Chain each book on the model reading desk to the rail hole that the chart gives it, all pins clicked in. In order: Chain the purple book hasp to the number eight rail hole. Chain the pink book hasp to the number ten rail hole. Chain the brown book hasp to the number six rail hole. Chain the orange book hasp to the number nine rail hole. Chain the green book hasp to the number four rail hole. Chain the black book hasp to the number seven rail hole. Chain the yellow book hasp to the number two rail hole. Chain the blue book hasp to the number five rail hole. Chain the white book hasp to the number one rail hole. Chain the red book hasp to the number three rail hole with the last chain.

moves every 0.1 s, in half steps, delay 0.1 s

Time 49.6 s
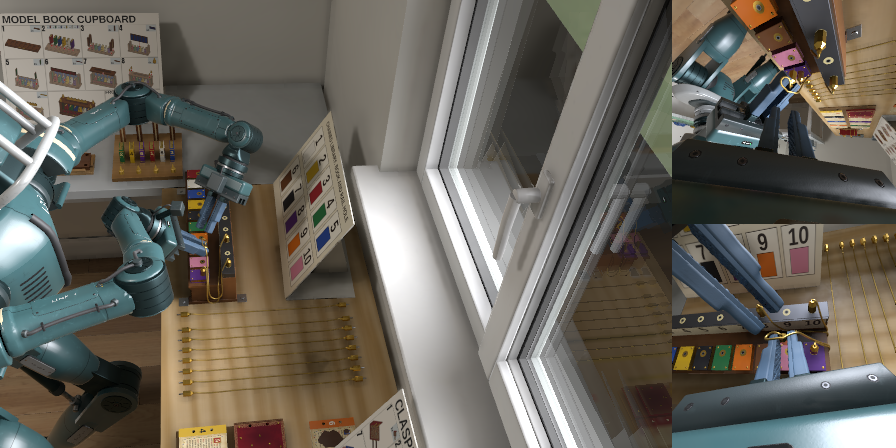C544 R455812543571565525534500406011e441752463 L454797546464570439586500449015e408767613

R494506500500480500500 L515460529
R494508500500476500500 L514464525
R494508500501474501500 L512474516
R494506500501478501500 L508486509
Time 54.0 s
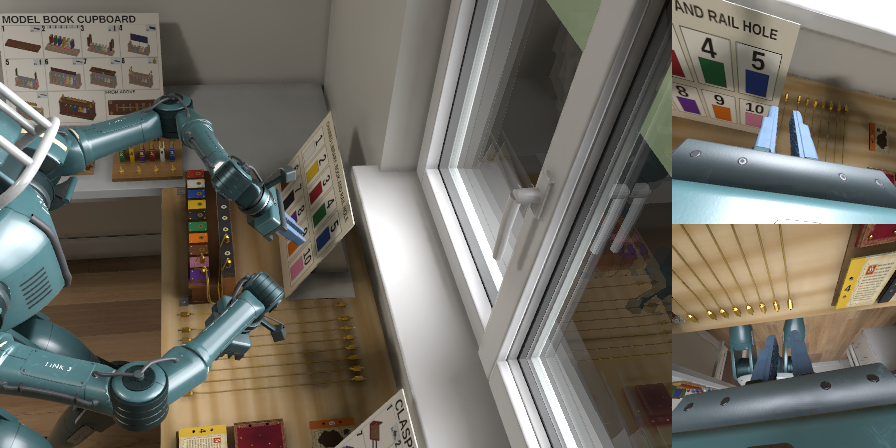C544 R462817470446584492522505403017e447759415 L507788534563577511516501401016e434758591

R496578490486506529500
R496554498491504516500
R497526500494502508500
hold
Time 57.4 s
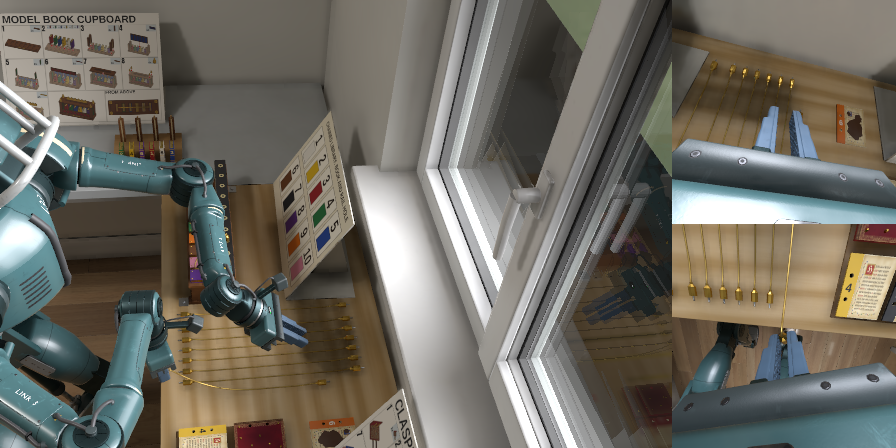C544 R443819465512599507548501412010e436755388 L511818487573567512516500401016e448772554

R497496500 L506568446500502494500
L503552470500502494500
R500500500500500500500 L501536486
L502518496
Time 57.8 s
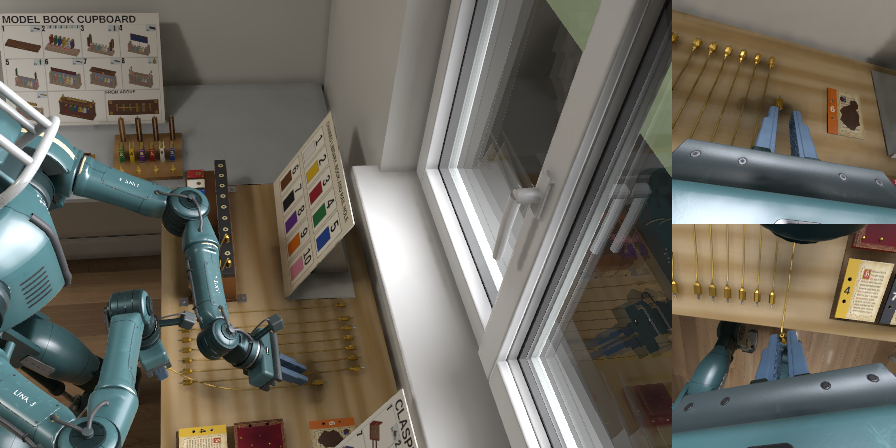C544 R442818465516598509549500413010e435754387 L512831477576563512516500401016e446780539

hold
hold
hold
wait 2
L505502503500498500500
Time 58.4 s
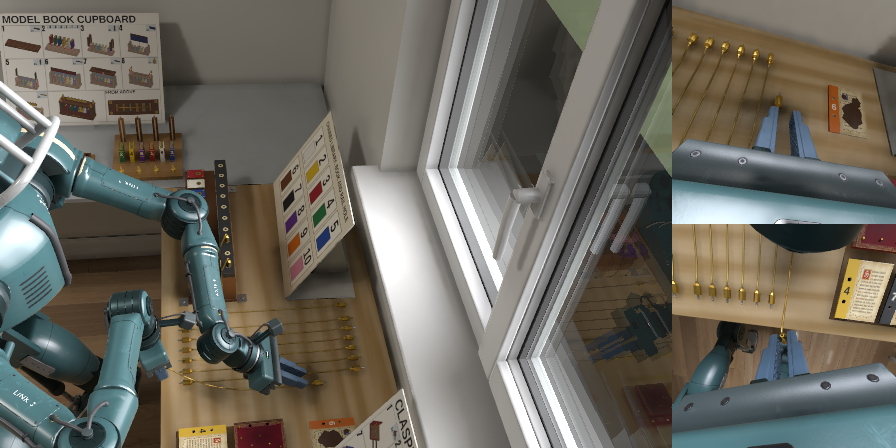C544 R443819465516598509549500413010e435754386 L512832476577563512515500401016e446781539

L511504506
L516510509499496499500
L522514513499494499500
L526518511
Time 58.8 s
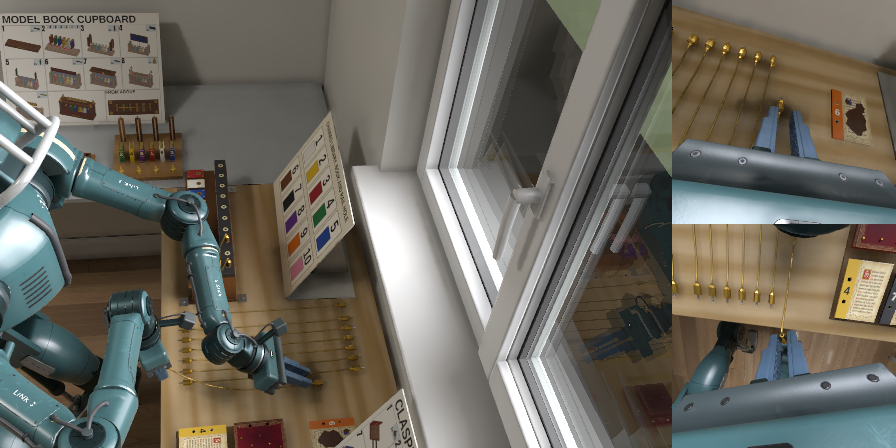C544 R443819465516598509549500413010e435754386 L515834478577563513518499402016e446782538

L526520508
L519518507
L511512503
L506506500
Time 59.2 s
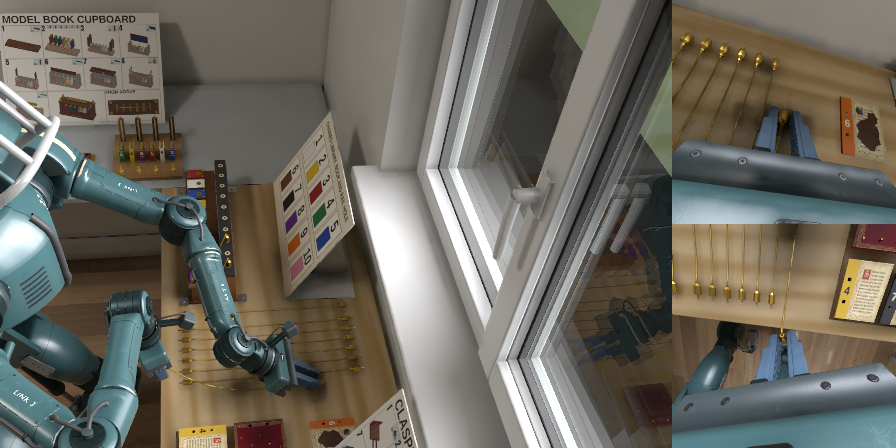C544 R443819465516598509549500413010e435754386 L520838480576563514519499402016e445783536

L503502500500500500484
hold
hold
hold
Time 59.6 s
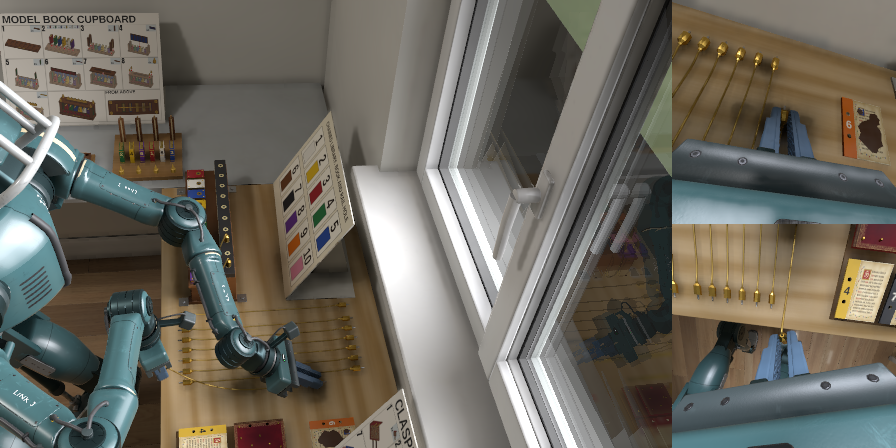C544 R443819465516598509549500413010e435754386 L520838480576563514519499402010e445784536

L499498501
L496492501
L493482504499498501500
R503494503501500499500 L482464513494492505500
R508486509502498496500 L470446530488486514500e513470545
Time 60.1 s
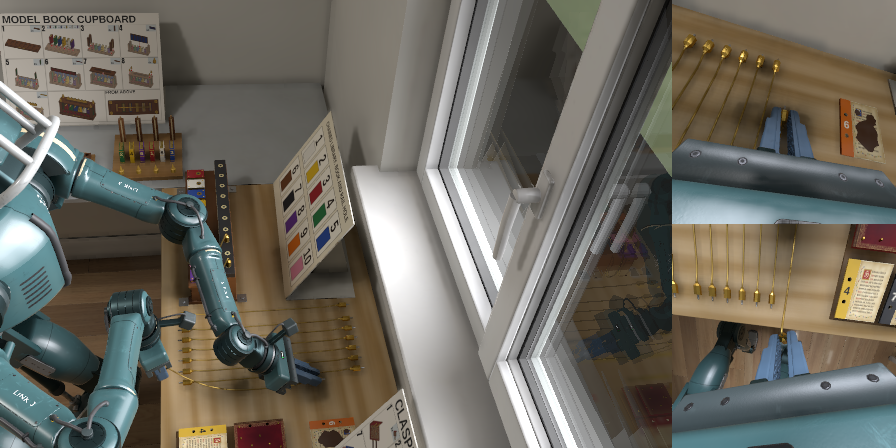C544 R443819465516598509549500413010e435754386 L519835480576564515520499402010e445783537

R515474519503498495500 L458428552479478522500e513462569
R520464525505498493500 L450418570473470527500
R525456528505498493500 L443414578469466531500
R527456530505496490500 L441412578467466532500
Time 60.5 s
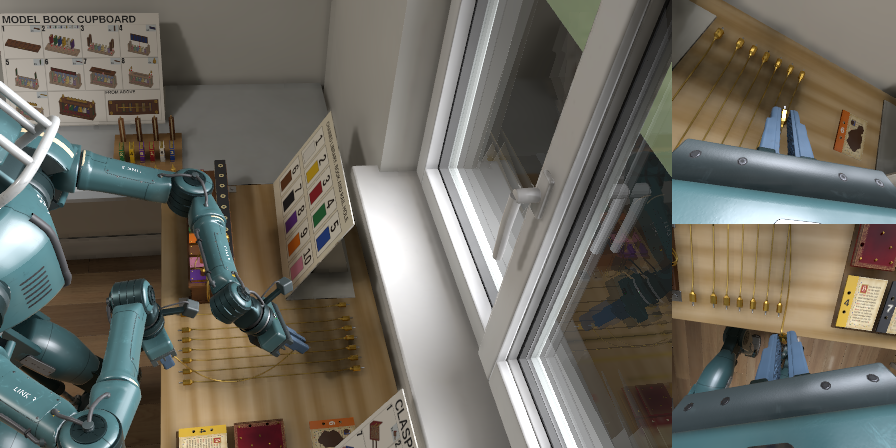C544 R446812469520597512550500414010e436752388 L510820492562577515538487408010e447776550

R527454530505496490500e507472520 L441410578467466532500
R527454530508498490500 L439414579468466534500
R528454531508498490500 L435424583467464535500
R528454531506496492500 L429436588464462535500e468468593
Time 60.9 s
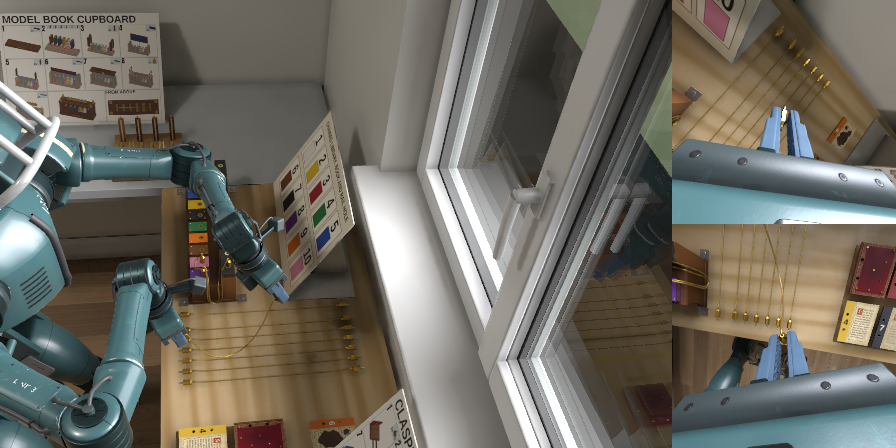C544 R452803476526595516552500415010e438746392 L497802508540591507562478425010e445772567

R529450533505496490500 L423450594463460536500e455454608
R529450533506498489500 L420456596460460539500e439468611
R527452533506496489500 L417460596461460540500
R528452531508496490500 L417462596461460540500
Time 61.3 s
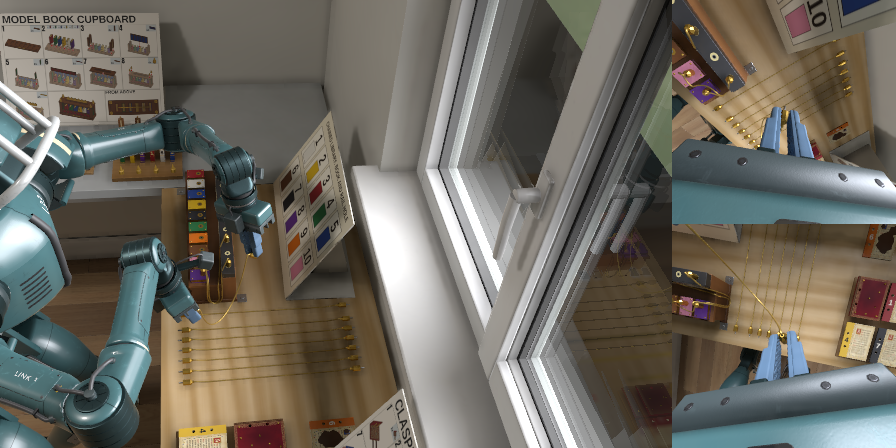C544 R458793482532592521554500416010e439742396 L481791527517598488586480452010e436765589

R528452531508498490500 L420462593463462539500
R527456530505498490500 L429462585464464535500
R519466524505498493500 L446470565473472527500
R512478513503498495500 L464480543482482519500
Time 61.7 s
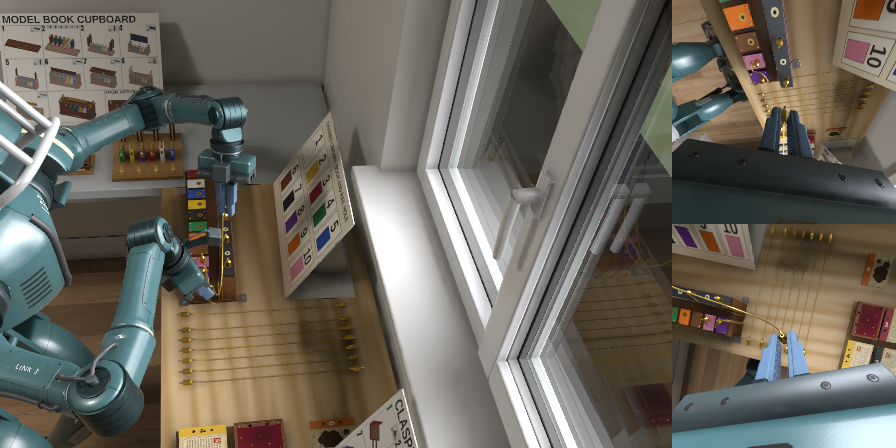C544 R464783489538589525556500417010e440738400 L465783546499594465598494481010e418766607

R507490505 L482492519491492511500
R503496503 L494498505
hold
hold
